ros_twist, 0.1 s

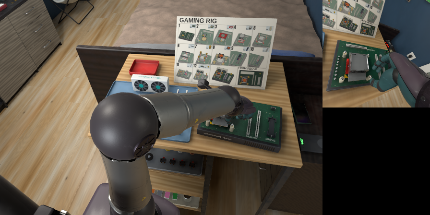R 463 -201 119, 7 7 -100, 86 -50 3, 25, tips 15 27 124, 23 67 125, 6 67 126, -10 40 65, -21 38 59. Base. Camera -109 -193 774, 62 28 -73, 33 -94 -8

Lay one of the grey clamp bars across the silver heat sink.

twist: {linear: {x: 0.033, y: 0.226, z: 0.025}, angular: {x: -0.07, y: 0.10, z: 0.41}}
gripper: {position: 0.025}
thumb: {thumb_x: 0.000, thumb_y: 0.000, thumb_z: 0.000}
index: {index_x: 0.000, index_y: 0.000, index_z: 0.000}
middle: {middle_x: 0.000, middle_y: 0.000, middle_z: 0.000}
ring: {ring_x: 0.000, ring_y: 0.000, ring_z: 0.000}
little: {little_x: -0.002, little_y: 0.010, little_z: 0.007}
cmd_vel: {linear: {x: 0.000, y: 0.000}, angular: {z: 0.00}}
